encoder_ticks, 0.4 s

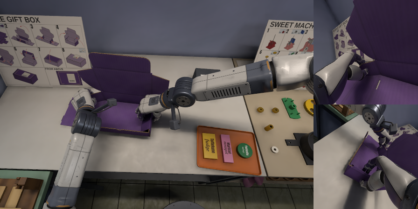R joints 105 13 -131 86 118 -17 -8, 576 49 49, 2 3 -100, 44 90 4, 26, tips 15 27 124, 23 67 125, 6 68 125, -10 41 62, -21 40 56. L joints 40 31 -38 84 7 -52 62, 736 249 43, 45 -13 -88, -86 -33 -38, 0, tips 15 -51 121, 22 -61 124, 6 -67 124, -10 -43 56, -22 -42 51. Torso joints 659. Camera 314 118 631, 47 -18 -87, -31 -95 3
3243,2191,561,3024,3387,1860,1951,26,15,27,124,23,67,125,6,68,125,-10,41,62,-21,40,56,2500,2406,1621,3007,2127,1458,2757,0,15,-51,121,22,-61,124,6,-67,124,-10,-43,56,-22,-42,51,659

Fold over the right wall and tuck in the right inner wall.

3208,2163,591,2964,3364,1744,1962,5,14,36,122,23,60,124,6,61,123,-10,41,62,-21,40,56,2501,2400,1618,2992,2127,1462,2757,0,22,-68,112,20,-44,117,5,-52,118,-11,-42,56,-21,-41,52,658
